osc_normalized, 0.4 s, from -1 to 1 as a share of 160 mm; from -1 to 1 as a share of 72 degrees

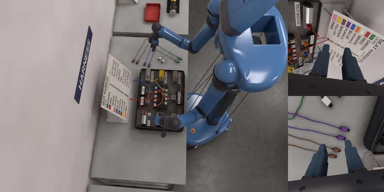R 479 -332 175, 13 16 -98, -22 97 12, 35. L 483 333 352, 62 -38 -68, 76 8 65, 28. Base. Camera 447 891 1986, 5 -40 -91, -100 -2 -4

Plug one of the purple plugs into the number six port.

[0.105, 0.006, -0.128, 0.196, 0.123, -0.426, 0.25, 0.000, 0.000, 0.000, 0.000, 0.000, 0.000, 0.41, 0.000, 0.000, 0.000]
